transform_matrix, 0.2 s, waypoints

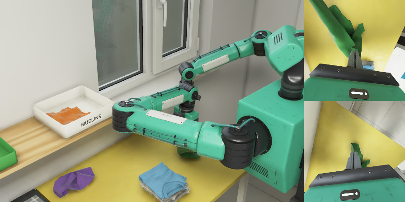R 638 -125 947, 0 0 -100, -73 -68 0, 2. L 500 21 945, 2 -1 -100, -100 1 -2, 2. Base. Camera -458 1077 1907, 65 -58 -49, -67 -75 0
right matrix: 0.683 -0.731 0.000 0.638 -0.731 -0.683 0.002 -0.125 -0.002 -0.002 -1.000 0.947; gripper: 0.002
left matrix: -0.015 -1.000 0.019 0.500 -1.000 0.015 -0.008 0.021 0.008 -0.019 -1.000 0.945; gripper: 0.002
base: 0.000 0.000 0.000

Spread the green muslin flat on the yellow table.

right matrix: 0.634 -0.773 -0.001 0.642 -0.773 -0.634 0.002 -0.132 -0.002 0.000 -1.000 0.962; gripper: 0.000
left matrix: -0.172 -0.985 0.007 0.514 -0.985 0.172 0.006 0.024 -0.007 -0.006 -1.000 0.961; gripper: 0.000
